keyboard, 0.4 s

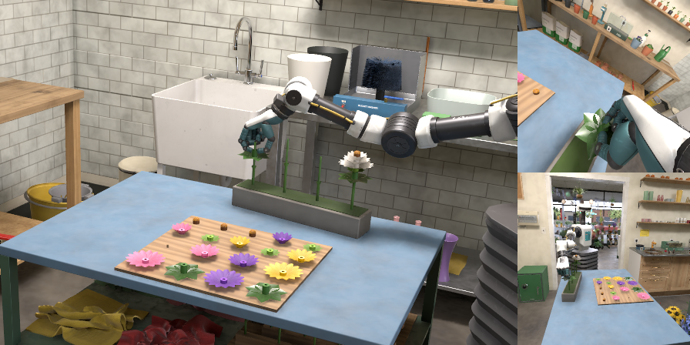R 26 648 2096, -5 98 -16, -92 2 39, 3, tips 17 33 107, 18 58 108, 6 44 67, -10 41 59, -21 41 54. Base. Camera 1702, 2 32 95, 100 -6 0

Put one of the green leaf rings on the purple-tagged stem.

> f22 q1 thumb 0 -2 0 index -1 5 2
